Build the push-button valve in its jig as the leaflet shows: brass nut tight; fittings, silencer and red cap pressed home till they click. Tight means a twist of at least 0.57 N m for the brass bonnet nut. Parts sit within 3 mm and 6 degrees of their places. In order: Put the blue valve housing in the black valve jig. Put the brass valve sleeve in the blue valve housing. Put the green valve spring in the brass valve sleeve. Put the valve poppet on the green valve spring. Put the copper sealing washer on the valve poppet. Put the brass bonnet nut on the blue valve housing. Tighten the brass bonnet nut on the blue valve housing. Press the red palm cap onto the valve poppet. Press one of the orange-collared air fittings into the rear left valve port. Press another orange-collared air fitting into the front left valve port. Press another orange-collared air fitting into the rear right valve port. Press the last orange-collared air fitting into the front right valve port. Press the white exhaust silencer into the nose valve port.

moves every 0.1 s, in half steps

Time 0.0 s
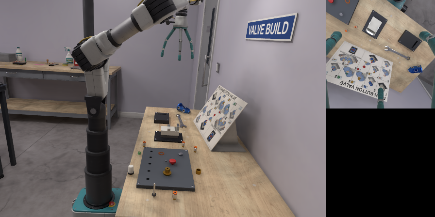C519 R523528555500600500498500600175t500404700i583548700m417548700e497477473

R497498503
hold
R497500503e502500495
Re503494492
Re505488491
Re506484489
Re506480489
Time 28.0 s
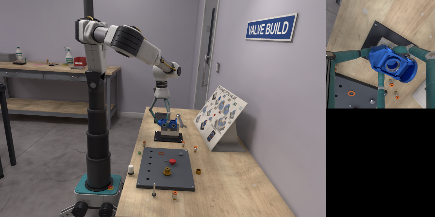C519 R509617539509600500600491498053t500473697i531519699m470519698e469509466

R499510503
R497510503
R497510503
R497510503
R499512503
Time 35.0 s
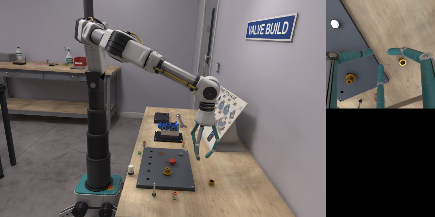C519 R549618456500600500552500415036t500475700i521512699m479512700e464513463

B511488499
B521477498
B526471498
B524473498
B515483499
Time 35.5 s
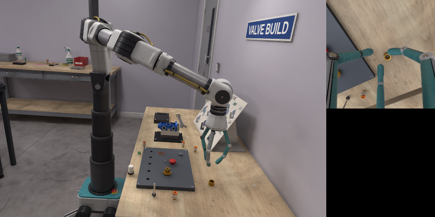C519 R559619443500600500552500414036t500475700i521512699m479512700e474514452

hold
hold
hold
hold
hold
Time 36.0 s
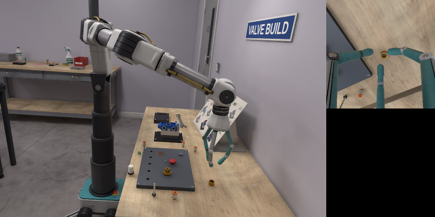C519 R559618444500600500552500415036t500475700i521512699m479512700e475512450

hold
hold
hold
hold
hold
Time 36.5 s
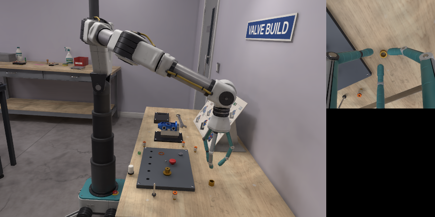C519 R559619442500600500552500414036t500475700i521512699m479512700e475513450

hold
hold
hold
R496500500500514500500
R497504497500530500500
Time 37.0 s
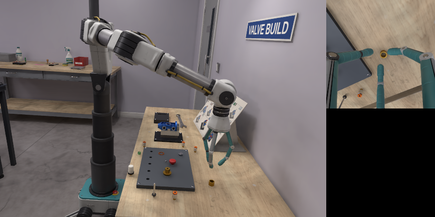C519 R559619442500600500550500414036t500475700i521512699m479512700e475513450

R497512493500552500500
R495516489500572500500
R494520487500586500500
R495522485499596498500
R495522485499596498500
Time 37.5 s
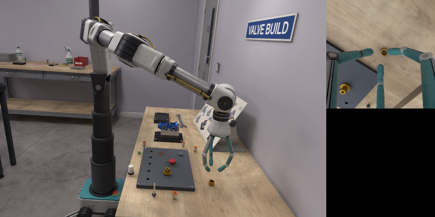C519 R559622440500600500503500400036t500475700i521512699m479512700e476516451

R495522485499592498500
R494518487500576500500
R496514491500556500500
R496508495500534500500
hold
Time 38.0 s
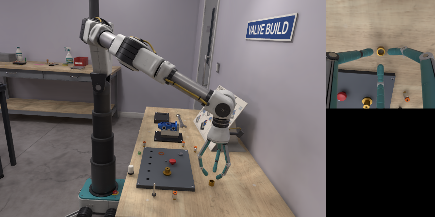C519 R559627437500600500454500411036t500475700i521512699m479512700e477518452

hold
hold
hold
R497514503
R495530504497500499500
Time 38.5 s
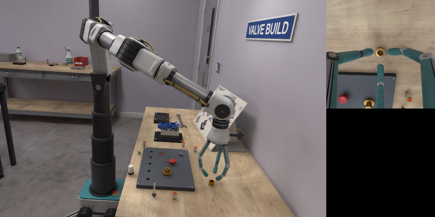C519 R559628436500600500452500412036t500475700i521512699m479512700e477519452

R495542504
R495540504
R496526502
R497512503500500500500
R497502503
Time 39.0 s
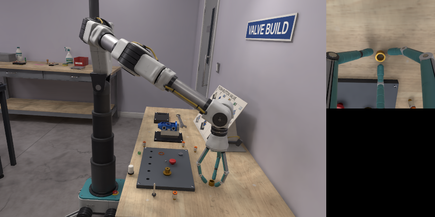C519 R559635436500600500452500412036t500475700i521512699m479512700e478523455

Rt500503500i498499500m503499500
Rt500505500i496498500m504498500
Rt500505500m504497500
Rt500505500i496498500m504497500
Rt500505500i496498500m504497500
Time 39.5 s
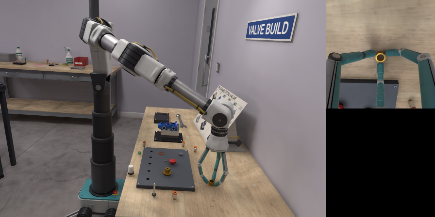C519 R559635437500600500452500412024t500482700i516509699m484509699e479524455

Rt500505500i496498500m504498500
Rt500505500i496498500m505498500
Rt500501500i499500500m501500500
Rt500505498i494497498m506496497
Rt500509497i489494496m511493495
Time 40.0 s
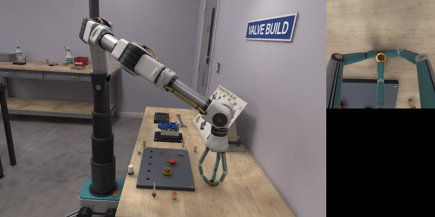C519 R559635437500600500452500412019t500485700i514508699m487508699e478523455

Rt500510496i488493495m513492495
hold
hold
hold
R497476503
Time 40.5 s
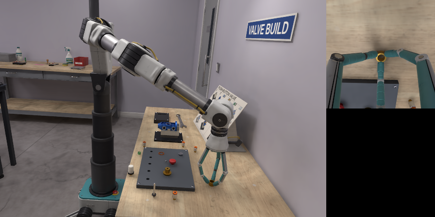C519 R559635437500600500452500412017t500486699i514508699m487508699e478524455

R497456503
R496434502
R495422502
R495422502
R495430504e495466489
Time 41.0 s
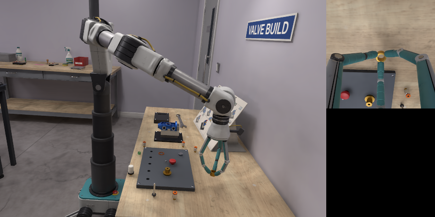C519 R558623436501600499452500412017t500486699i514508699m487508699e475517451

R497452503
hold
R497488503
hold
hold
hold
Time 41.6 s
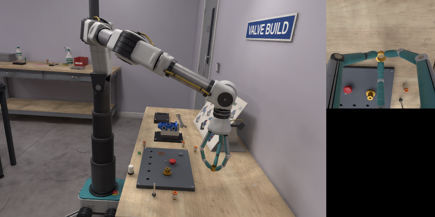C519 R558618437500600500452500412017t500486699i514508699m487508699e475513450

B494507500
B484519501
B477529501
B476531501
B481525501
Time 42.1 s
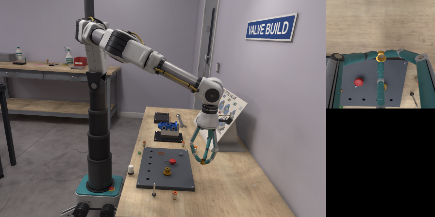C519 R549617449501600499452500412017t500486699i514508699m487508699e466512460

B490512501
Rt500508498i488494496m512492496
hold
hold
hold
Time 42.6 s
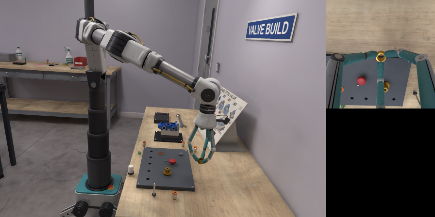C519 R548619449500600500452500412017t500486699i513508699m487507699e465514464

hold
hold
hold
hold
hold
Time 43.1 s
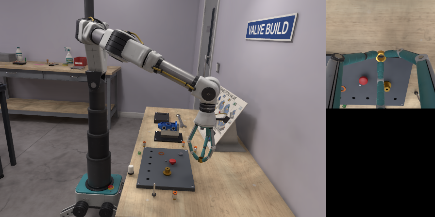C519 R548618451500600500453500412017t500486699i513508699m487507699e464513464

hold
hold
hold
R489494520500490500500
R484490542500480500500
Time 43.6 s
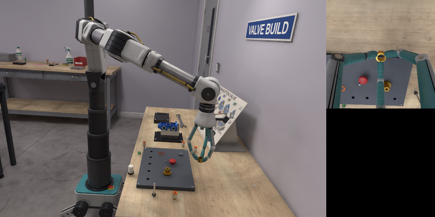C519 R548618452500600500455500411017t500486699i513508699m487507699e464513463

R471486574501464502500
R464482601502452504500
R454480625504438505500
R449478638504430505500
R445478644506424504500
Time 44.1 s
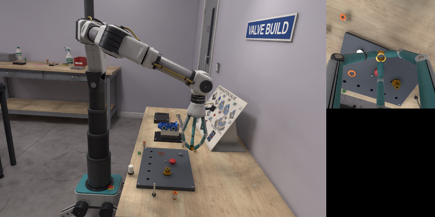C519 R540615474498600501492501400017t500486699i513508699m487507699e459509460

R444476647506420504500e499486498
R447476648506418504500i488493495m512492495
R446478650506418504500
R445478649508420503500
R445478649508422503500
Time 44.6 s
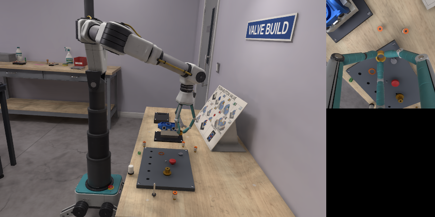C519 R529611504495600503548505412017t500486699i513508699m487507699e460506460

R446478646508426503500e534492522
R447478648508430503500
R450484640508438503500
R452492626508446503500
R462508593505462502500
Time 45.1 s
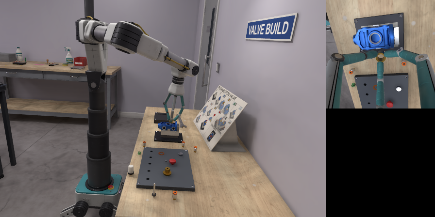C519 R519609532492600505582509443017t500486699i513508699m487507699e469505466

R474520561504476500500i489493496m513493495
R488520532503488501500
R493512514
hold
hold
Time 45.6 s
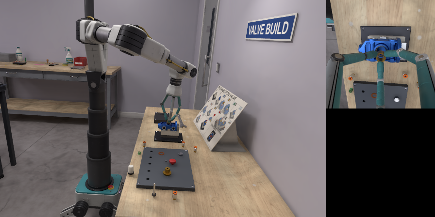C519 R517612538491599505586511450017t500486699i513507699m487507699e472507469

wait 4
R499498503
hold
hold
R499500503
R497504503499500498500
R496506506
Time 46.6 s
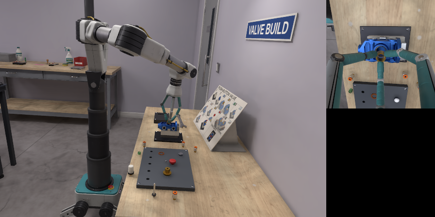C519 R517612538491599505586510450017t500486699i513507699m487507699e472508469

R497508508
R497508508
R497508508502500499500
R497508508
R496510506
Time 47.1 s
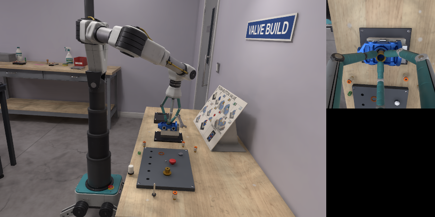C519 R517615539492599506586510450017t500486699i513507699m487507699e473509470

R497508503
R499506503
hold
R500500500
R500500500498500496500
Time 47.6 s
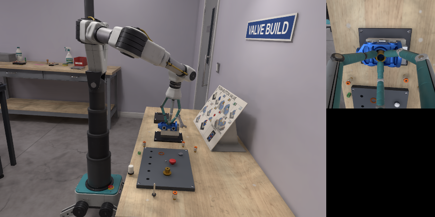C519 R517616539492599506586510450017t500485699i514507699m487507699e473509470

R497500503494500492500
R495500504493500488500
R495500504493500488500i488495496m511493496
R495500504495500489500
R495500504496500491500
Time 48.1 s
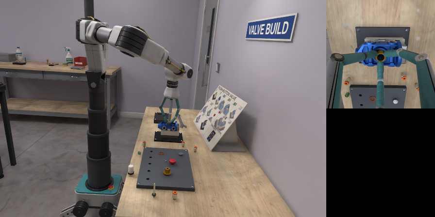C519 R517616539499600502586502449017t500485699i513507699m487507699e473509470

R495500504497500493500
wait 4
R499498503
R499496503
R497496503
R496496502498500501500
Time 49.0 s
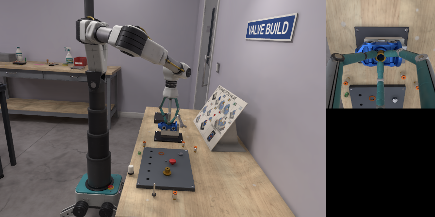C519 R517616539501600501586499450017t500485699i513508699m487507699e473508470

hold
R496496502
R497498503
hold
R497502503
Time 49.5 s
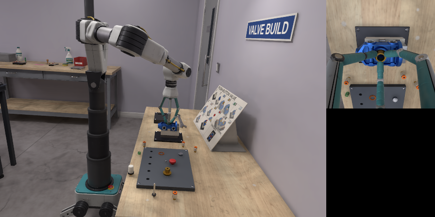C519 R517616539501600500586499450017t500485699i513508699m487507699e473508470

R496502502
R496502502i489493496m512492495
hold
hold
R499498503
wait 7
Rt500506498i492495497m508495497
R496500502t500502499i498499499m502498499
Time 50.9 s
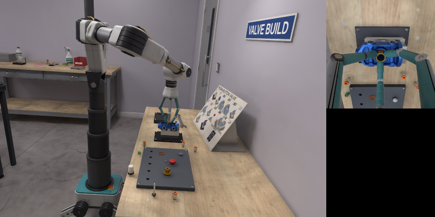C519 R517616539501600500586500450017t500485699i514507699m487507699e473508470

R496502502t500499500i501500500m499500500
Rt500499500i501501500m499501500
Rt500498500i501501500m498501500
Rt500497500i502501500m497501500
Rt500495500i503502500m496502500
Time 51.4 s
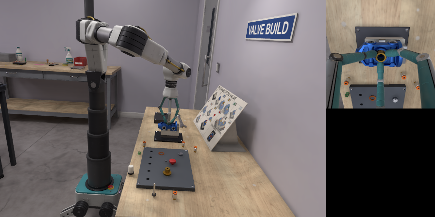C519 R517616539501600500586499450021t500484699i516509699m486508699e473508470

Rt500495501i504502500m495502501
Rm495502501
Ri501501500m495502501
Rt500501500i499499500
R496498502i498499500m495503502
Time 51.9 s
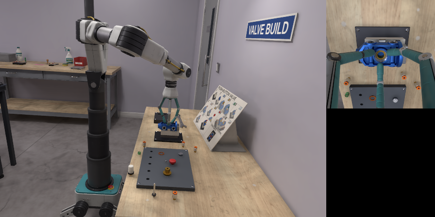C519 R516617539501600500586499450030t500479700i519510699m481510699e473508470

R496492502t500504500i499500501m501500501
R495476498500504500500i497499501m503499501
R489466490500512500500t500504499i496498499m505498499
R474472466500532500500t500508497i489494496m511494496
R456490440500552500500t500499500i499500500m501500500
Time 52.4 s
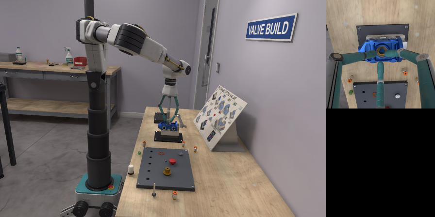C519 R515613537501600500583499444017t500486698i513507698m487507698e470507468

R442508416500572500500t500497501
R434516404500584500500
R433520401500592500500i502501501
R433520401500594500500
R431520403501594502500
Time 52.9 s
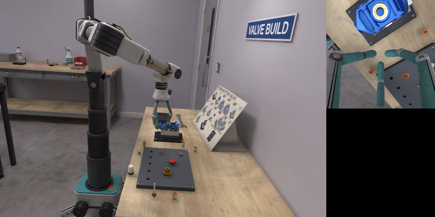C519 R503616518501600500538500408022t500483699i515509700m485509699e451508455

R431520402501594502500
R429520398500594500500
R427522394498592501500
R428526396498584501500
R435532406498572501500
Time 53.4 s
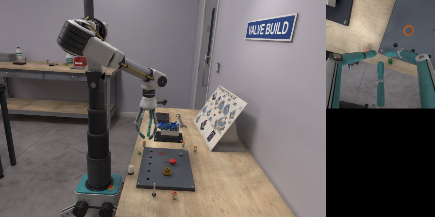C519 R489621497500600500474500403022t500483699i515509700m485509699e427508447

R453538433500550500500
R471540463500530500500
R486528484
hold
hold
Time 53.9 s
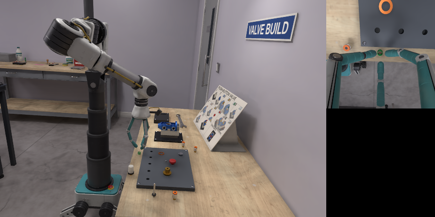C519 R482628487500600500452500412022t500483699i515509700m485509699e420508445

hold
hold
R497502503
R495516504
R493530505
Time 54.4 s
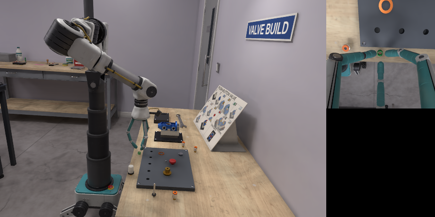C519 R482629488500600500452500412022t500483699i515509700m485509699e420508445

R493540505
R495540504
R497528503
hold
hold
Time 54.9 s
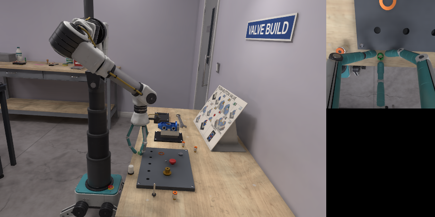C519 R482636488500600500452500412022t500483699i515509700m485509699e424510446

Rt500502500i497498500m502499500
Rt500504500i496497500m504497500
Rt500504500i495497500
Rt500504500i495497500m504497500
Rt500505500i495497500m504498500
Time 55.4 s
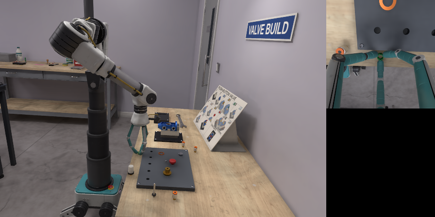C519 R482636488500600500452500412013t500487700i510506700m489506700e424510446

Rt500501500i497498499m503499499
Rt500505498i492495496m508496497
Rt500508496i489493494m511494495
hold
Ri490494496
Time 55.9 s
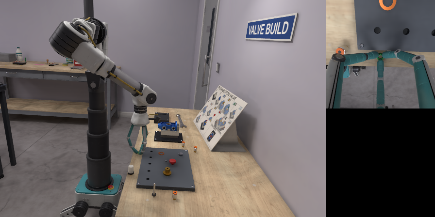C519 R482636488500600500452500412010t500488699i509505699m490506699e424510446

Rt500507498
hold
hold
R499478503
R501460508500498500500
